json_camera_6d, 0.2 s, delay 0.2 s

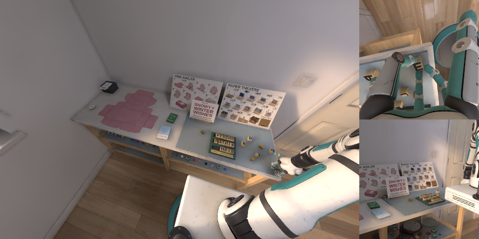R 624 323 755, 0 62 78, -99 8 -7, 25, tips 0 -20 147, 106 -34 135, 12 15 146, -13 18 147, -107 -35 134. Base. Camera 828, 0 -62 -78
{"arm": {"position": [0.624, 0.323, 0.755], "rotation": [0.110, 0.779, -0.617, -0.994, 0.084, -0.072], "gripper": 0.025, "thumb": [0.000, -0.020, 0.147], "index": [0.106, -0.034, 0.135], "middle": [0.012, 0.015, 0.146], "ring": [-0.013, 0.018, 0.147], "little": [-0.107, -0.035, 0.134]}, "base": [0.000, 0.000, 0.000]}

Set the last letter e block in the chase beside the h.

{"arm": {"position": [0.611, 0.299, 0.734], "rotation": [0.049, 0.777, -0.627, -0.999, 0.035, -0.035], "gripper": 0.010, "thumb": [0.000, -0.015, 0.144], "index": [0.105, -0.034, 0.136], "middle": [0.010, 0.014, 0.146], "ring": [-0.010, 0.011, 0.144], "little": [-0.100, -0.032, 0.139]}, "base": [0.000, 0.000, 0.000]}
